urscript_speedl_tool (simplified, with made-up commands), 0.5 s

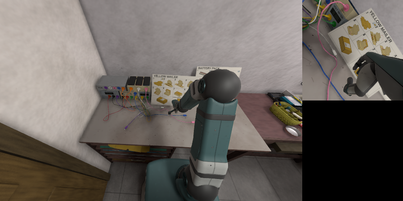R 202 687 536, 15 98 12, -13 -10 99, 16, tips 17 25 107, 17 69 108, 6 43 74. Base. Camera 757, 0 74 68, 100 0 0

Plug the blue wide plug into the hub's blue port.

speedl(in_tool([-0.167, -0.066, 0.081, 0.22, 0.10, 0.50]), a=5)
rq_move(212)
set_thumb([0.000, 0.000, 0.000])
set_index([0.000, 0.000, 0.000])
set_middle([0.000, 0.000, 0.000])
set_base([0.000, 0.000, 0.000])
